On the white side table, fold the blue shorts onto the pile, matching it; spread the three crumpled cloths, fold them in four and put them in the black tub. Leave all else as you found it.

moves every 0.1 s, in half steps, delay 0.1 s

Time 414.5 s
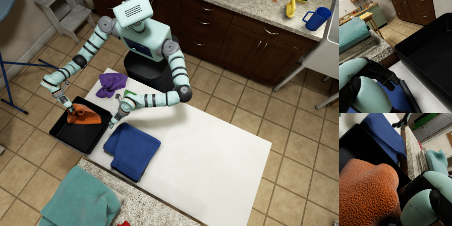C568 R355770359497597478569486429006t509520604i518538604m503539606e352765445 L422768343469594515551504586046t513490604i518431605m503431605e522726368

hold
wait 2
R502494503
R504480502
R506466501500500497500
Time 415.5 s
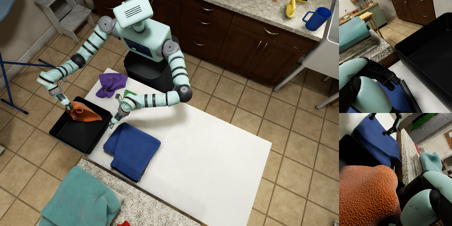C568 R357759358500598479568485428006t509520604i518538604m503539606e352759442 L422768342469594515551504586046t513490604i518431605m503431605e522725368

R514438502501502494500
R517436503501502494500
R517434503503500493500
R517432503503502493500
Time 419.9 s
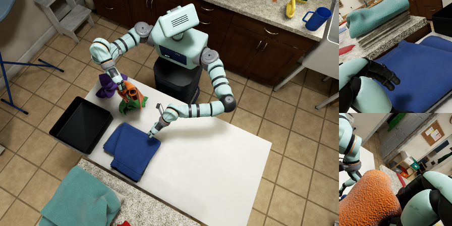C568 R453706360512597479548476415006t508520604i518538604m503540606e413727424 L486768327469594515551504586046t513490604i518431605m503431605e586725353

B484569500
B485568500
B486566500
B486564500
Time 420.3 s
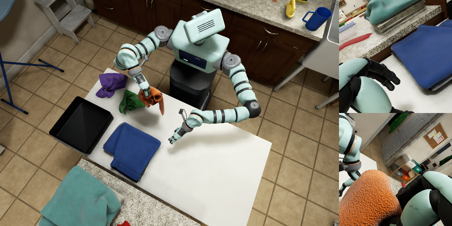C568 R487705352512597479548476415006t508520604i518538604m503540606e443727417 L519768319469594515551504586046t513490604i518431605m503431605e616725346

B487560500
B488556500
B489551500
B490546500
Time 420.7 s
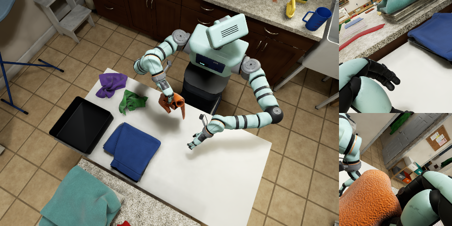C568 R508705347512597479548476415006t508520604i518538604m503540606e467727411 L541768314469594515551504586046t513490604i518431605m503431605e640725340

B491540500
B492533500
B494526500
B496519500
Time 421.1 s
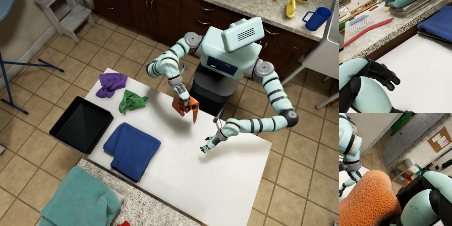C568 R524705343512597479548476415006t508520604i518538604m503540606e482728407 L556768310469594515551504586046t513490604i518431605m503431605e655725336

B498511500
hold
hold
hold
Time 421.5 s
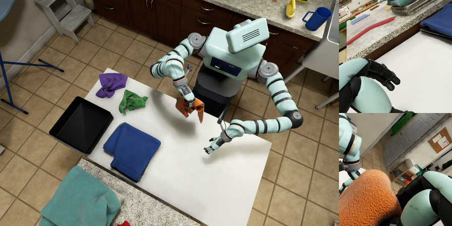C568 R526706342512597479548476415006t508520604i518538604m503540606e485728406 L558768309469594515551504586046t513490604i518431605m503431605e658725335

hold
hold
hold
hold
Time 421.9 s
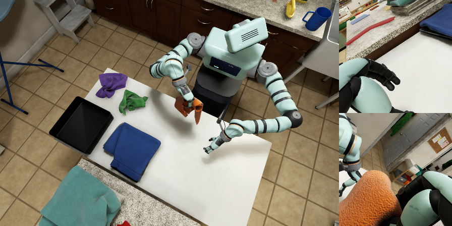C568 R526705343512597479548476415006t508520604i518538604m503540606e485727406 L558768310469594515551504586046t513490604i518431605m503431605e658725335

hold
hold
hold
hold
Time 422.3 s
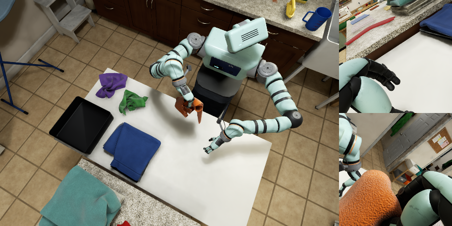C568 R525706343512597479548476415006t508520604i518538604m503540606e485727406 L558768310469594515551504586046t513490604i518431605m503431605e658725335

hold
hold
hold
hold
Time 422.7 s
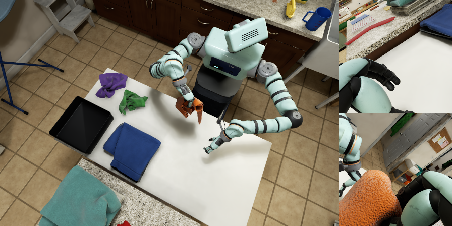C568 R526706343512597479548476415006t508520604i518538604m503540606e485727406 L558768310469594515551504586046t513490604i518431605m503431605e658725335

hold
hold
hold
hold
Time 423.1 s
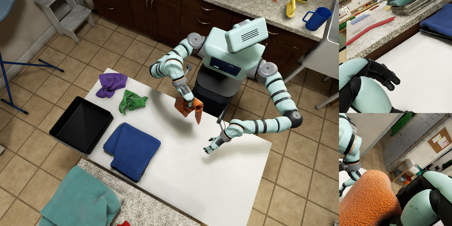C568 R526706343512597479548476415006t508520604i518538604m503540606e485727406 L558768310469594515551504586046t513490604i518431605m503431605e658725335

hold
hold
hold
hold
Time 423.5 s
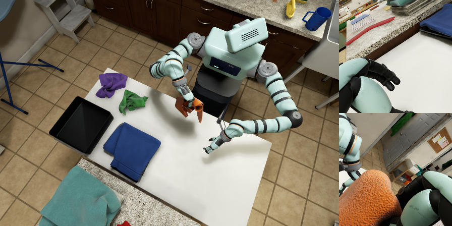C568 R526706343512597479548476415006t508520604i518538604m503540606e485727406 L558768310469594515551504586046t513490604i518431605m503431605e658725335

hold
hold
hold
hold
